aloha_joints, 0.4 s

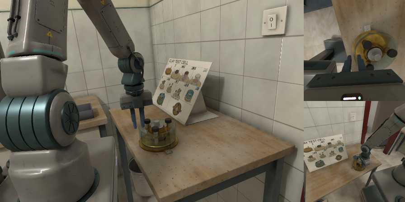R joints -78 18 -27 136 16 29 123, 259 275 88, 0 0 -100, 100 10 0, 18. Torso joints 548. Base. Camera 225 -374 372, 13 95 -30, 98 -17 -9
[-1.363, 0.312, -0.464, 2.372, 0.281, 0.507, 2.145, 0.16, 0.548, 0.000, 0.000, 0.000]

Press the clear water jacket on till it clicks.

[-1.399, 0.260, -0.499, 2.358, 0.225, 0.569, 2.198, 0.16, 0.548, 0.000, 0.000, 0.000]
